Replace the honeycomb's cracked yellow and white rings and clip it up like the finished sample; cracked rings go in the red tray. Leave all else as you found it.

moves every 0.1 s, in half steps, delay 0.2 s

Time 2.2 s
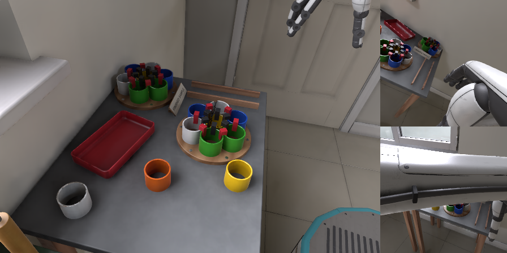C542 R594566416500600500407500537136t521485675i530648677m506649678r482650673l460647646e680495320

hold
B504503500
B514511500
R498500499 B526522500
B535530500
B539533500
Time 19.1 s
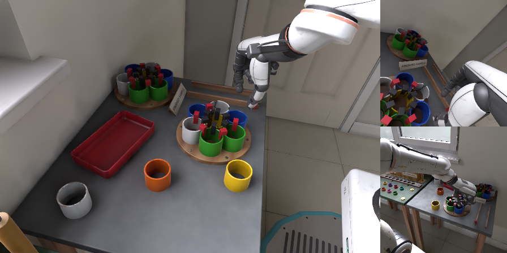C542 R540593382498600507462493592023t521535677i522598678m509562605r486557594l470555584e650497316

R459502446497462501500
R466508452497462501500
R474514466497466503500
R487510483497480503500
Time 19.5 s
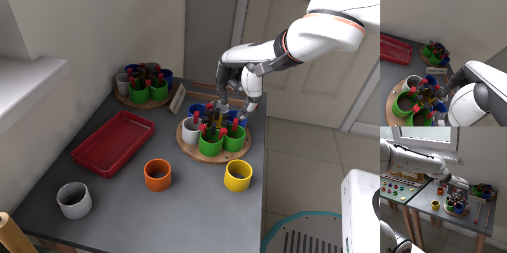C542 R531595370497600506436494576023t521535677i522598678m509562605r486557594l470555584e651497317

R498504495
hold
hold
R500516500t501503500i500497500
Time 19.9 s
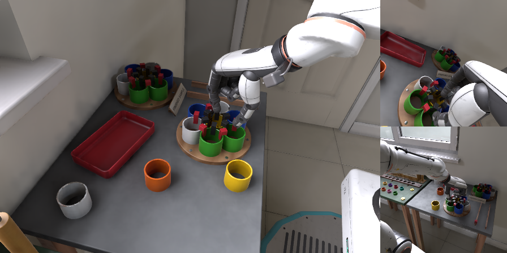C542 R530596368496600505431494573023t521535677i522598678m509562605r486557594l470555584e651497316

R500532500t500509500i500491500
R502538501t500512500i500488500
R501532503t500503499i500496499r500500499
R499520502t501511497i501489497m500500497r500501497l500500498
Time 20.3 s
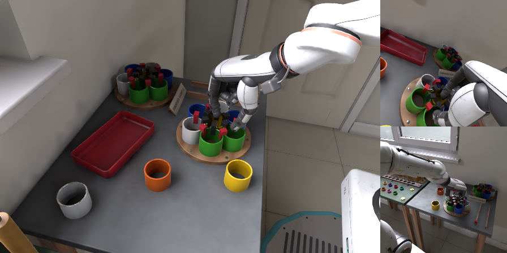C542 R530602368496600504432494573009t521545677i522589678m509562605r486557594l470555584e649496317

R502512501t500502500i500497500m499500500r499500500l500500501
Rt501505499i501494499m500500499r500500499l500500499
Rt501510497i502489497m500500496r500501497l501501497
Rt502521493i504479492r500500496
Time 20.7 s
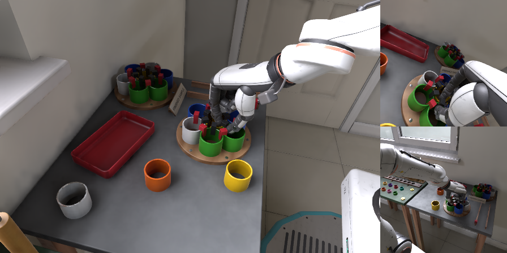C542 R530604368496600504432494573002t522549676i523584677m509562604r486557593l470555584e647496317

Ri503481493m500500495r500500496l501501496
R500500500m500500496r500500496l501501497
Rm500500496r500501496l501501497
R500498500m500500496r500501496l500501497
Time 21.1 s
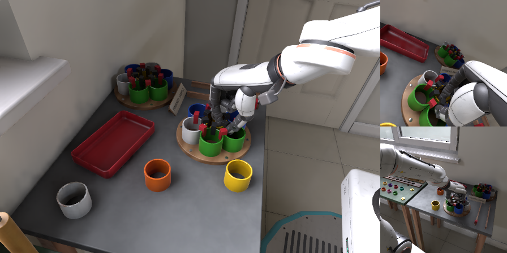C542 R530604368496600505432494573000t522551675i523582677m509562599r486557588l470557579e647496317

R500496500m500500496r500501496l500501497
R500494500m500500496r500501496l500501497
R502494501m500500496r499501496l500501497
R502494501m500500496l500501497
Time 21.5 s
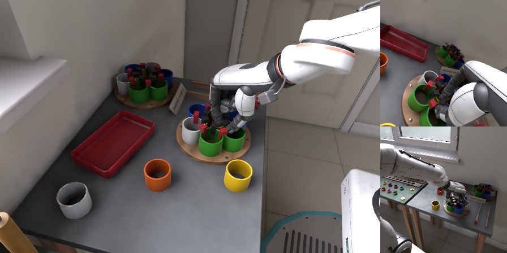C542 R529604368496600505432494573000t522551675i523582677m509562594r486558583l470558575e647496317

R502494501m500501497r499502498
R500494500
R500494500
R500494500
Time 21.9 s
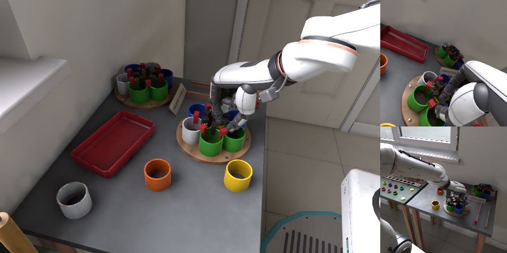C542 R530603368496600505432494573000t522551675i523582677m509563590r485560580l469559573e648496317

hold
R502494501
R501494503
R499494502
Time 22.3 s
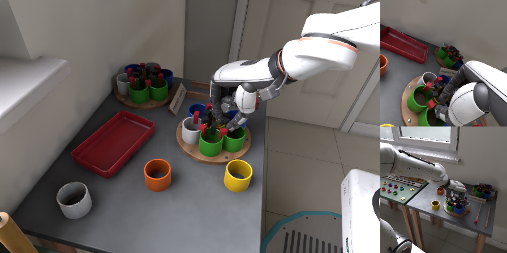C542 R530602368496600505432494573000t522551675i523582677m509563590r485560580l469559572e648496317

R500496500
R500494500
R502494501
R502494501
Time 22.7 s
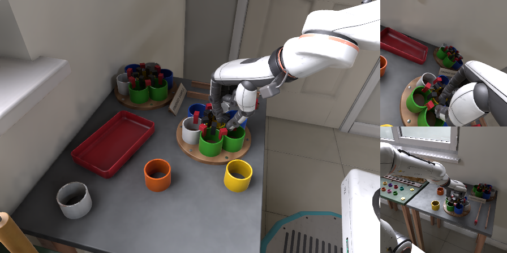C542 R529601368496600505432494573000t522551675i523582677m509563590r485560580l469559572e649496317

R500494500
R500490500
R500484500
R500470500500508500500
